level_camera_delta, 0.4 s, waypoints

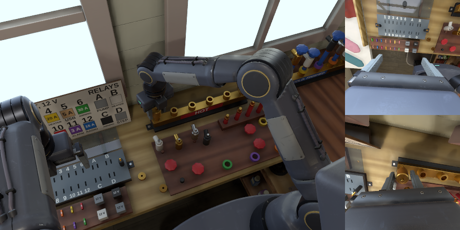R -47 804 512, 0 100 0, 82 0 58, 43. L -252 607 225, 0 100 0, 94 0 35, 110. Base. Camera 884, 1 85 53, 100 -1 0

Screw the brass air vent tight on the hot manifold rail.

R499501500500401500500 L501500500500500500500 B500500500
